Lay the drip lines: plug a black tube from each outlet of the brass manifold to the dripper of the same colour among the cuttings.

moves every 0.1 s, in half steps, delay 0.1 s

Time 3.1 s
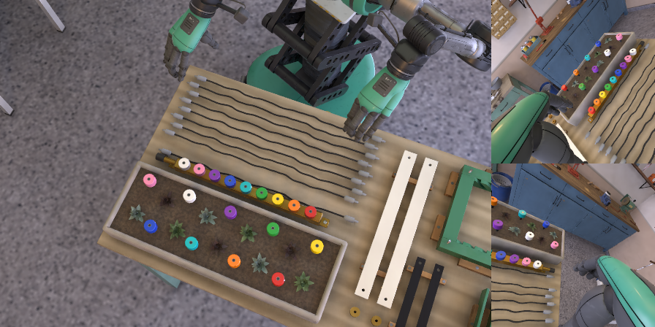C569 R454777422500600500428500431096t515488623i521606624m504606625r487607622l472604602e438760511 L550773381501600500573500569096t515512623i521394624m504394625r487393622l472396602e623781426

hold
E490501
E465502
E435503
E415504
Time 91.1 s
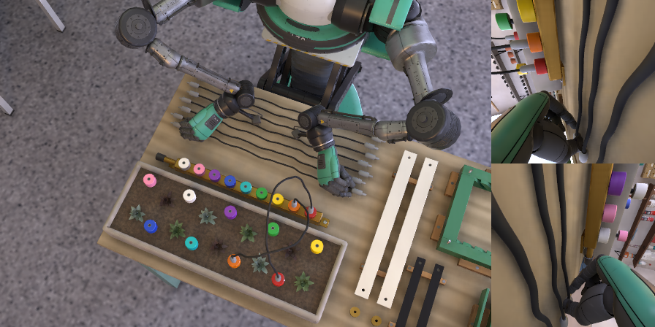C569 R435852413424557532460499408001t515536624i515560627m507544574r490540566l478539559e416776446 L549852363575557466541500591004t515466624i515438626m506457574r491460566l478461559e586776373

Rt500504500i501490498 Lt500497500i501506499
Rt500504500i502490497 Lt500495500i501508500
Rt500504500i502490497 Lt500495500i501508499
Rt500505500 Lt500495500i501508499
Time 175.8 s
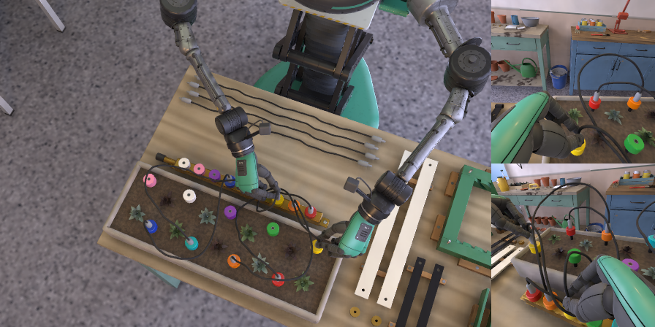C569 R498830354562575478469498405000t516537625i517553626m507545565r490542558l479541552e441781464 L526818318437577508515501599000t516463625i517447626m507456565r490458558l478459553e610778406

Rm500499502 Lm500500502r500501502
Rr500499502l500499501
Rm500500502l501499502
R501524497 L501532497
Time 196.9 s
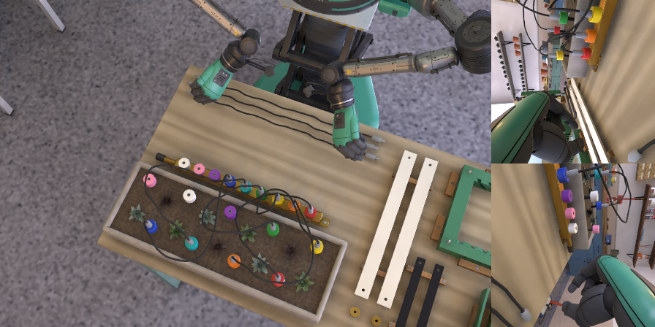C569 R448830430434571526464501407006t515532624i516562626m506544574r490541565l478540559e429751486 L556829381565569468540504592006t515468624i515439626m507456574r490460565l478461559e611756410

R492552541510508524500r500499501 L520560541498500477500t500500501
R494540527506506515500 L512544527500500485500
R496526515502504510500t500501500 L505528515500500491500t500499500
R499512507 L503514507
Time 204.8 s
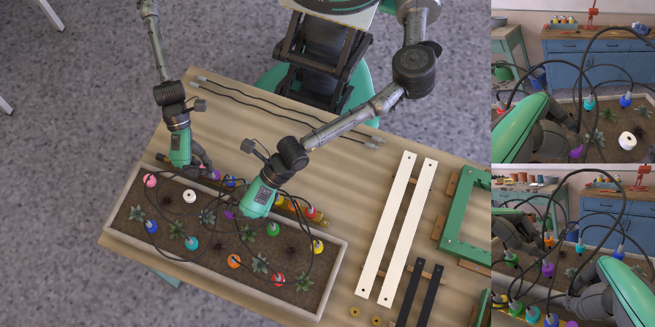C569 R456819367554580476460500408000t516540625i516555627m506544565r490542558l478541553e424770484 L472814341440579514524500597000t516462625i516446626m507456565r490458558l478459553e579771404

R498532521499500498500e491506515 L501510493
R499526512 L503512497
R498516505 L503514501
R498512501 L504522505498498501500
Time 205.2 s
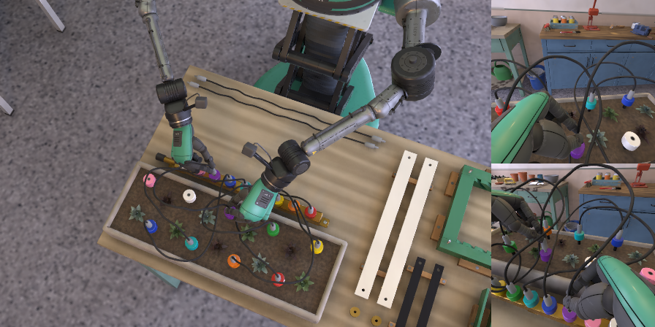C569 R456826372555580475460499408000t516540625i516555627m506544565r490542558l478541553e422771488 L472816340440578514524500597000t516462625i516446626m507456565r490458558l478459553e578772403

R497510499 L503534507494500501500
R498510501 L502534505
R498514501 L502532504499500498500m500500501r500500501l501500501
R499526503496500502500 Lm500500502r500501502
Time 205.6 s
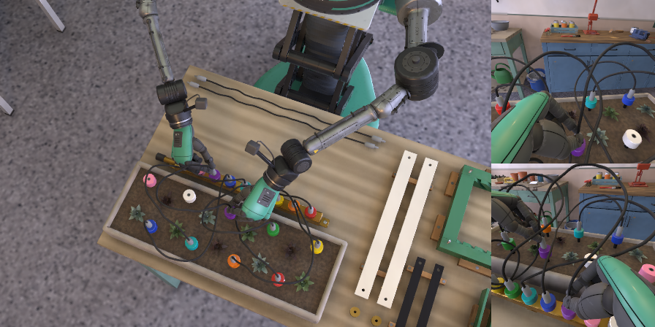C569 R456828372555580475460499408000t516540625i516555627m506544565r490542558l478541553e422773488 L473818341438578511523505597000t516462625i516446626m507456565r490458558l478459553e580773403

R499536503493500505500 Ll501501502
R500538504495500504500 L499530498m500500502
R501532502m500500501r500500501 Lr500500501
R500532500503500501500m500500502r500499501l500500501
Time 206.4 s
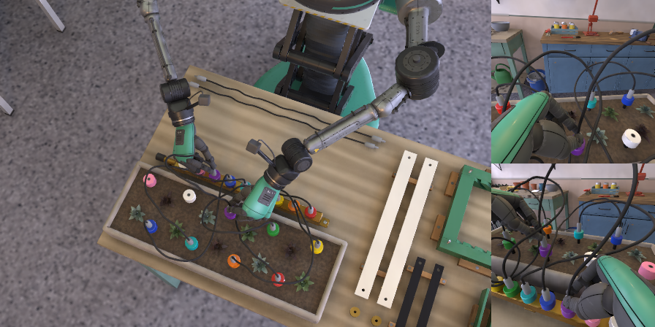C569 R456830373554579469460492409000t516539625i516555627m506544567r490541560l478540554e421773489 L473818342437577511523505597000t516462625i516446626m507456568r490459561l479460555e580773403

hold
R497538497 L500538496
R497544497 L499546494
R497550497 L499552494
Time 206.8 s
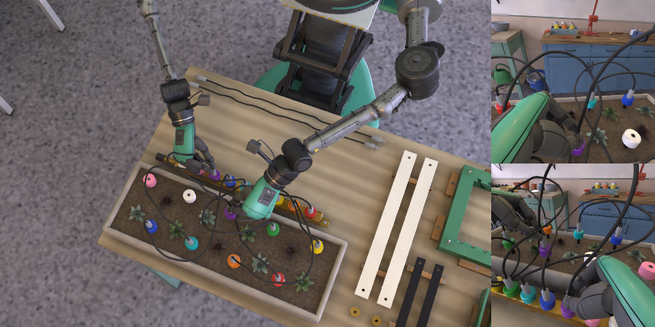C569 R456830373554579469460491409000t516539625i516555627m506544568r490541561l479540555e421773489 L473818341437577511523506597000t516462625i516446626m507456568r490459561l479460555e580773403

R497554497 L498558496
R498550495 L497560497
R497544499 L497548497
R497524499e503494497 L497524499
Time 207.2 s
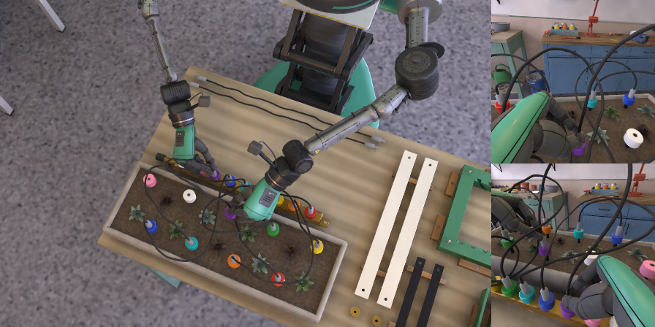C569 R456832373554578468460491409000t518539625i516555627m506544568r490541561l479540555e422774488 L473819341436576510523506597000t519462625i516446626m507456568r490459561l479460555e580774403

R497502499 L497500497
R497498499 L497498499
L500498500
Rm500500501
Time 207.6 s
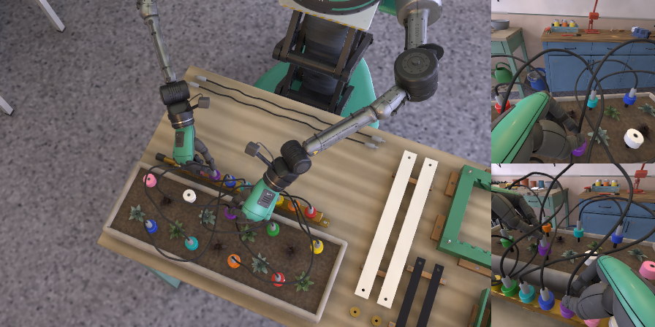C569 R456831373554579471460493408000t517539625i516555626m506544568r490541561l479540555e422773489 L473819341438578512523504597000t518463625i516447626m507456568r490459561l479460555e580773403

Lt498490497
hold
hold
Lm500500499r500500499l500499499
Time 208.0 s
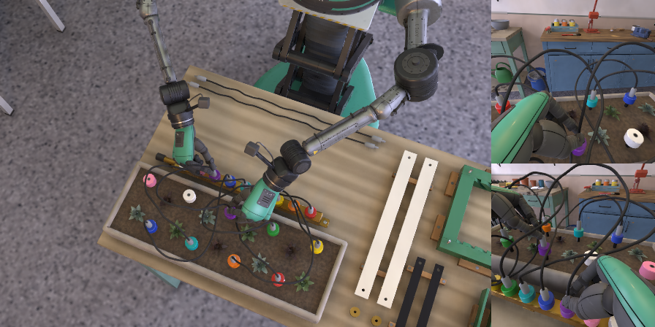C569 R456831373553580471460494408000t517539625i516555626m506544569r490541561l479540555e422773489 L473819341439578512523504597000t518463625i516447626m507456568r490459561l479460555e580773403

Lm500500498r500500498
Lm500500497r500499498l500499498
Lr500499498
hold
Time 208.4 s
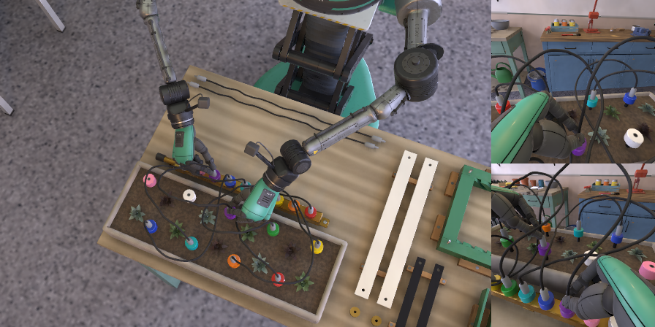C569 R455831373553580471460494408000t517539625i516555626m506544569r490541561l479540555e422773489 L473819341439578512523504597000t518463625i516447626m507456566r490458559l478459554e580773403

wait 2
Rt498509497i502490497r500500501 Lt498492497i502509497
Rt498502498i501496498m500500502r500500502l500500502 Lt498497499i501502499m500500504r500500502l500500502
Rt498496499i500504499m500499505r500498503 Lt497503499i499494499m500501507r500502506l501502505
Rt498494500i499506499r500498503 Lt497504500i498491500m500501507r500501504l500501503
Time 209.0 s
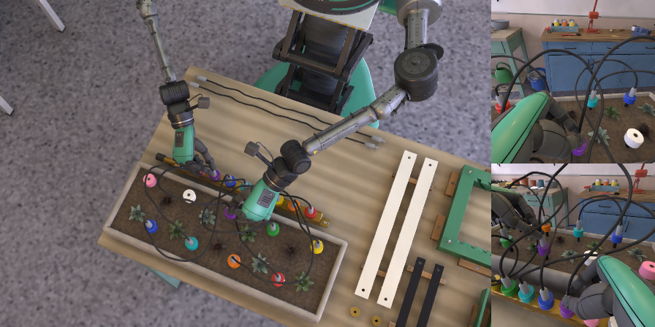C569 R455831373553580471460494408000t517539625i516555627m506544569r490541562l479540556e422773489 L473819341439578512523504597000t518463625i517447626m507456566r490458558l478459553e580773403

Rt498494500i499506499m500500503r500499503l500500502 Lt497504499i498491498m500500505
Lt499503500i499495500r500500502l500500502
Rt499499500r500501501 Lt500501500l500500502
Rl500499501
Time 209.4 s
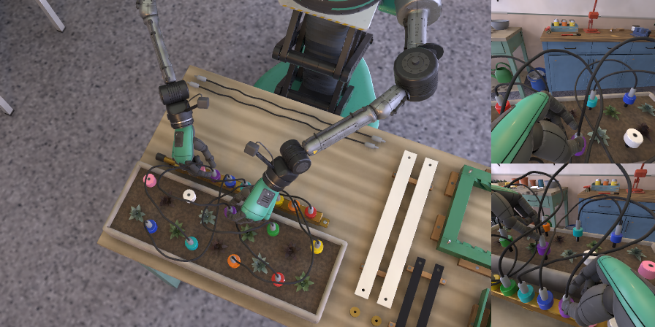C569 R455831373553580471460494409005t515532625i516561625m506544574r490540566l479540558e422773489 L472819341439578512523504597005t515468624i515438625m507457574r490459563l478460557e580773403

R499496503 L504496500r500500502l500500501
R495488504 L509488500
R486476508 L521470497r500501501
R479462516503500501500 L531448495499500498500e529472502
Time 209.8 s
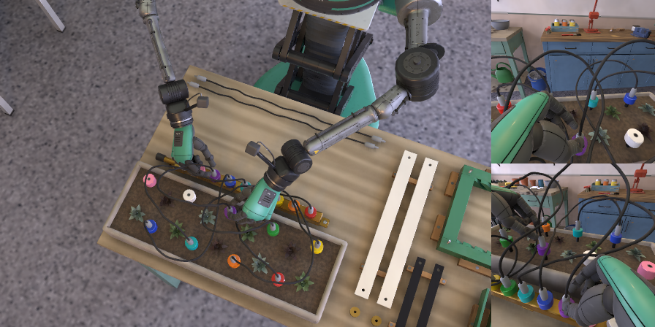C569 R455830373553580471460494409005t515532625i516562625m506544574r490540566l478539559e421772489 L474818341439578512523504597006t515468624i515438626m507457574r490459566l478460559e581773403

R477454528502500505500 L539428494l501501501e531466502
R480454539503500512500 L543414494499500494500e534462507
R486462552501502517500 L541406495499500492500t500495500i501506500e526460508
R496470561502502523500 L538406496496502491500e519462509
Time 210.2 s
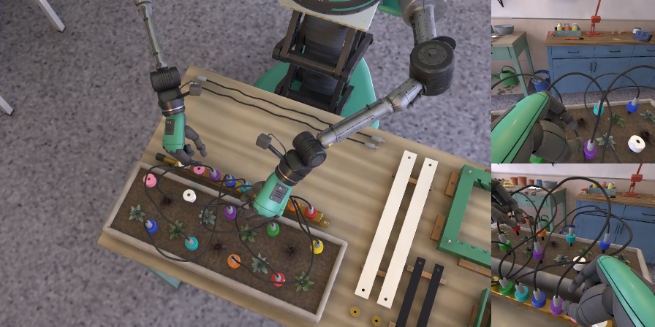C569 R450822379550582472460493409005t515532625i516562625m506544574r490540566l478539559e419769496 L481804339440580511523504597006t515468624i515438626m507457574r490460566l479461560e588766404

R501484563505500526500 L538418501494502487500t500495500i501506500e515462509
R503492557508500527500 L541434504493500484500t500495500i501506500
R505500550510502528500t500506500i500497501 L543460509488500479500t500495500i501506500
R502508545512502527500 L548490516484500474500t500495500
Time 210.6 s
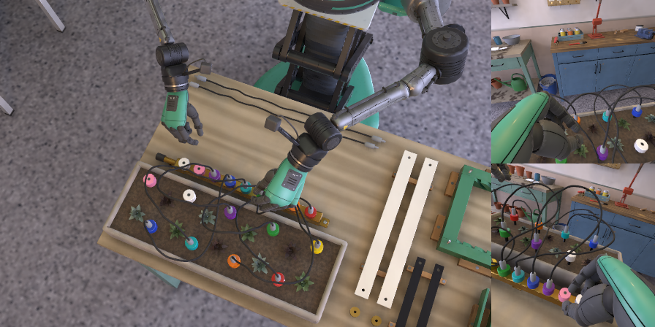C569 R449817392533591474461488409005t515532625i516562625m506544574r490540566l478539559e417764507 L490786339448585508524506597000t515462625i516445626m507457574r490460566l479461560e592757406

R502508539514500527500t500506500i500495500 L555506520481498471500t500496498i500506498
R502512539516500526500t500506500i501493500 L555514521481498471500t500495498i500507498m500500498r500499498l500499498
R502512539516502526500t500505500i501493500 L556516523480498469500i501506498m500500497r500500497l500500497
R501514537514502527500t500503499e506480493 L556518523480498469500m500500497r500500497e534480518
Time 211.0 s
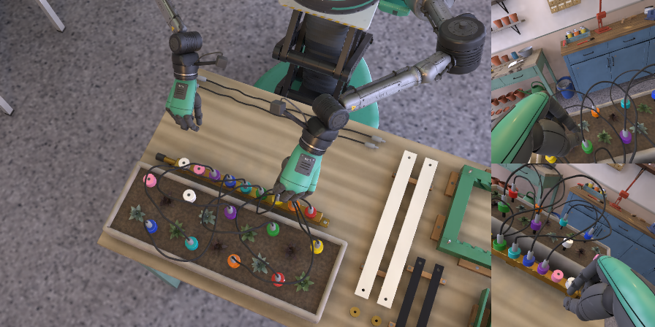C569 R448820401514598483462489408000t515539625i516557626m506544574r490540566l478539559e417763510 L502786343466594495525514596000t515460624i517448626m507457574r490460565l479461559e600752409

R501514537515502528500t500508497i501492497m500500499 L556518523480498469500m500500497r500500497l500500498e530478518
R501514537517502528500t501508498m500500497r500500497l501500497 L556520523482498469500m500500497l500499498
R503512536516502526500t501506498i501495498e501500488 L556516523482498469500r500499498
R503514536514500527500m500500497r500500497e501506487 L554520524482498469500
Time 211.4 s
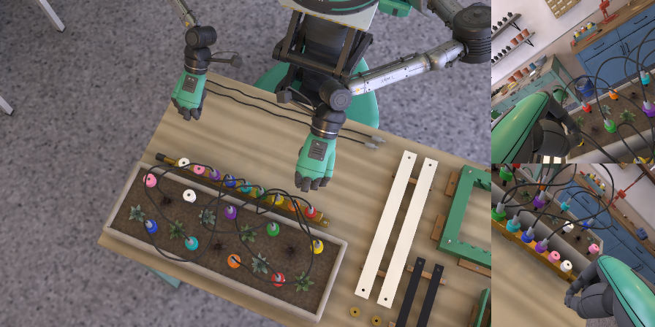C569 R448823410493600494462492408000t515542624i516553626m506544573r490540565l479539559e418759508 L516790347488597480527522594000t515460624i517449625m507457569r490460562l479460556e607748412

R501514537514500527500m500500497r500501498l500501498e502500486 L552526529482500469500t501496499
R501514537514502527500m500500497r500501498 L551534536486500469500
R501516537516502526500 L549544546493498468500
R501516537516502526500i501495499 L547554556498498466500t500496498
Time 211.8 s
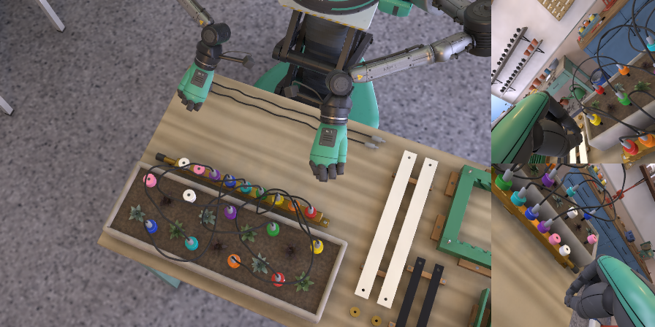C569 R447826418474596504463494407000t515542624i516553626m506544569r490541562l479540555e419759505 L528796353510594468532528590000t515460625i517449625m507457568r490459561l479460555e613747415

R499516538514502527500t501504499e507504475 L544560561500498465500i501504498e497492503
R501516537514502527500i501495498e505510472 L542564567500498465500i501504499e494504496
R501514537516502526500t500503499i500497499 L541566569502498464500t500497499i500502499e490518487
R501514537516502526500t500498499i500502499m500500503r500500502l500500502 L543568568502498464500t500502500i499497500m500500502r500500502l500500502e483514486
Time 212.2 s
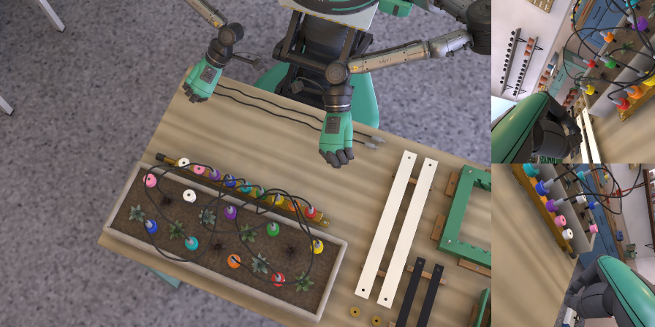C569 R447830427455588515462496407000t515542624i517553626m506544568r490541561l479540555e420759500 L539808366534588466537521590000t515460624i517449625m507457568r490459561l479460555e614747415

R501516537514502527500t500491500i499508500m500500505r499500503l500500503 L543568568502498464500t500507500i499491500m500500505r500502503e472504486
R499518538514502527500t500489500i499509500m500500505r499501503 L543568568503498466500t500508500i498487501m500500506r500502503e463504486
R499518538514502527500t500492500i499507500m500500502r500500502l500500502 L543568568501498467500t500506500i499490500r500500502l500500502
R500522539514502527500m500500501r500500502 L542568567500498465500r500500502
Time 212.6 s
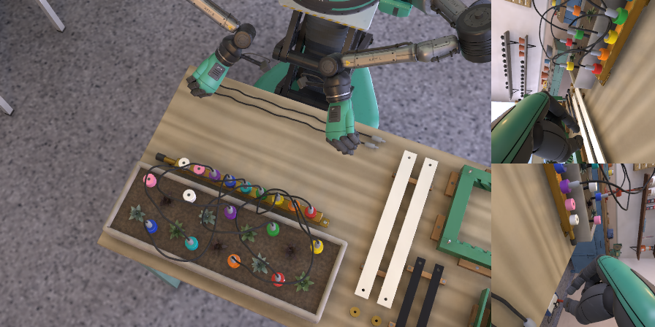C569 R446833435439576524461498408002t515535624i516560626m506544573r490541564l478540558e423758492 L549822381555577467540510591002t515466624i516442626m507457573r491461564l478460557e609749412

R500524535512502523500 L537568560499498468500
R500528530511502519500r500499501 L531564550499498474500r499499501l501501501e434530479
R500528524509500516500l501499501 L522552536500498480500t500499500e447524484
R499522518505500511500 L514536522499500487500
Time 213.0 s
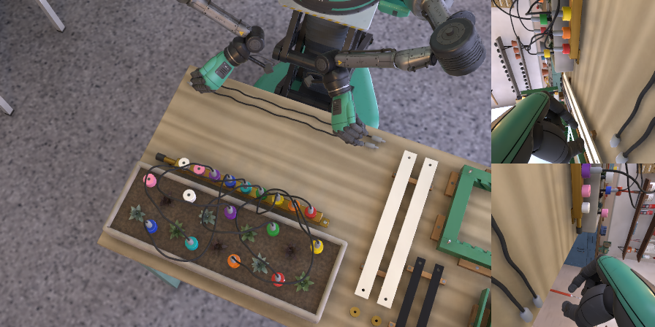C569 R445837443428561531460500408007t515531624i516562625m506544574r490541566l478540559e427760484 L558836394572561467541502591007t515469624i516437626m507457575r490460565l479460559e596754407

R500516511t500501500 L507522510499500494500
hold
hold
hold
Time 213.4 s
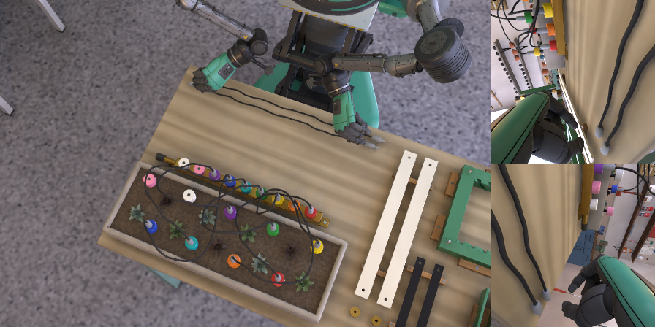C569 R445841446425557533460500408006t515532624i516562625m506544574r490540566l479539560e428763480 L560841397575557467541500591006t515468624i516437626m507457575r490460566l479461559e591758406

R500518500502500499500 L500518500500498500500
R500538500 L500538500
R500542500e507522482 L498542501500498500500
R502536499e511518480 L498536501
